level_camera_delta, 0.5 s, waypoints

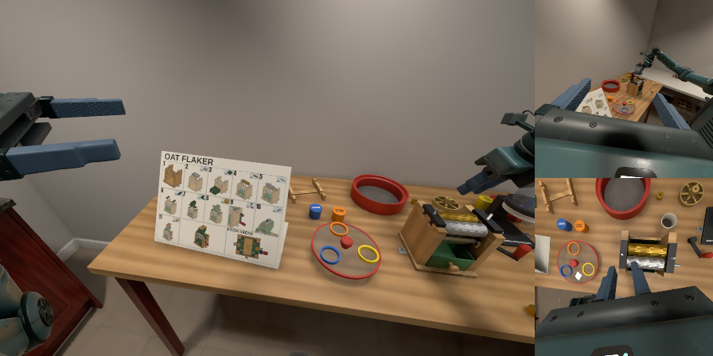R 469 280 375, -8 92 39, 99 3 14, 26. L -190 83 239, 90 7 44, 43 12 -90, 110. Base. Camera 1436, 0 56 83, 100 0 0

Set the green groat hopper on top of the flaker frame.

R303494516506445507500 L500500500 B500500500
